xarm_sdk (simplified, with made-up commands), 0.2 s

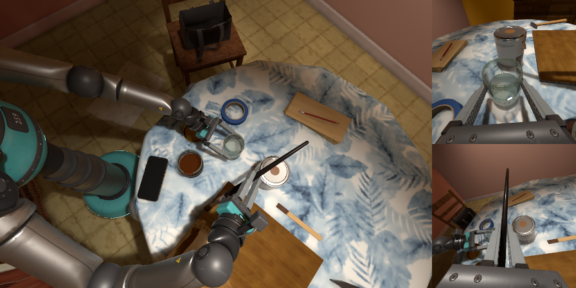R 480 -403 1018, 78 37 -50, 17 -90 -39, 13. L 534 -265 819, 44 -73 -52, -86 -51 0, 72. Camera 341 -410 1563, 19 24 -95, 84 -54 3
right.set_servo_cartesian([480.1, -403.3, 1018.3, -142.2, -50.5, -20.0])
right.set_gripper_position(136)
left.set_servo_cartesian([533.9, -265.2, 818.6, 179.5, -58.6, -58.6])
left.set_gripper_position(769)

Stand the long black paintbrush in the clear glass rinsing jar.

right.set_servo_cartesian([498.4, -374.2, 1032.0, -137.0, -57.6, -18.6])
right.set_gripper_position(0)
left.set_servo_cartesian([533.8, -265.4, 818.5, 179.6, -58.6, -58.7])
left.set_gripper_position(665)
